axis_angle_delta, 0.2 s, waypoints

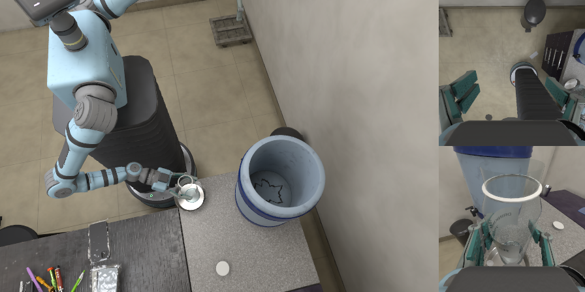R 237 -374 966, 85 -39 -35, -40 -92 6, 66. L 552 212 1276, 0 0 -100, 0 -100 0, 120. Camera 304 -638 2002, 8 37 -92, 98 -22 0

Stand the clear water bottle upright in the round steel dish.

right position: -0.7 0.7 -3.0; rotation: 0.97 0.03 0.24 4.2; gripper: 6.0
left position: 0.0 0.0 0.0
